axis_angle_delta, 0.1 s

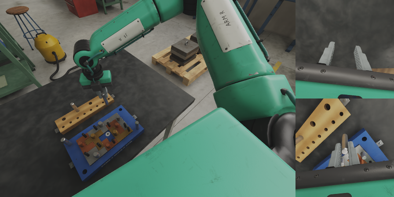R 531 -44 128, 1 1 -100, -34 -94 -2, 15. L 535 348 148, 1 0 -100, -100 0 -1, 45. Base. Camera 120 -36 571, 52 -31 -79, -50 -86 0

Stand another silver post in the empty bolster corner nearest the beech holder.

right position: -3.0 -2.8 -0.2; rotation: -0.44 0.90 -0.02 0.5; gripper: 0.0
left position: 0.0 0.0 0.0
base: 0.0 0.0 0.0
